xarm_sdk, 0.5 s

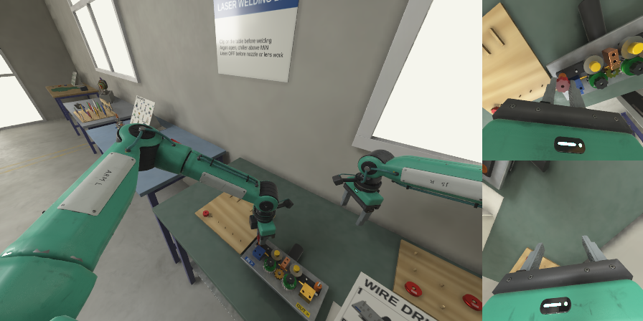R 647 -248 191, 0 0 -100, 93 37 0, 78. L 523 51 102, 0 1 -100, -90 -43 0, 25. Base. Camera 142 22 684, 81 22 -55, 26 -96 0
right.set_servo_cartesian([647.0, -247.7, 190.8, -180.0, 0.3, 111.4])
right.set_gripper_position(604)
left.set_servo_cartesian([523.3, 51.2, 102.0, -179.9, 0.6, -64.3])
left.set_gripper_position(193)
base.move(0.0, 0.0, 0.0)

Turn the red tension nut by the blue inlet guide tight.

right.set_servo_cartesian([647.3, -247.4, 190.7, -180.0, 0.3, 111.4])
left.set_servo_cartesian([524.0, 50.9, 103.1, -180.1, 0.2, -43.4])
left.set_gripper_position(309)
base.move(0.0, 0.2, 0.0)
